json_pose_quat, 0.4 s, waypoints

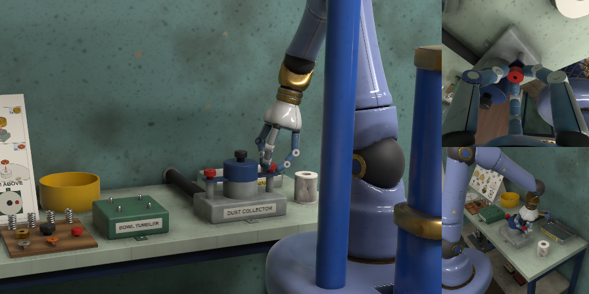R 438 32 112, 0 27 -96, -94 -32 -9, 23, tips 0 -19 146, 16 11 146, -17 8 145. Base. Camera -1069 747 521, 91 -36 -22, -36 -93 1
{"arm": {"position": [0.438, 0.032, 0.112], "rotation": [0.109, -0.809, 0.573, 0.079], "gripper": 0.023, "thumb": [0.000, -0.019, 0.146], "index": [0.016, 0.011, 0.146], "middle": [-0.017, 0.008, 0.145]}, "base": [0.000, 0.000, 0.000]}

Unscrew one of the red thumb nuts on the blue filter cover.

{"arm": {"position": [0.439, 0.032, 0.113], "rotation": [0.134, -0.982, 0.128, 0.018], "gripper": 0.008, "thumb": [0.000, -0.012, 0.143], "index": [0.008, 0.002, 0.141], "middle": [-0.008, 0.007, 0.142]}}
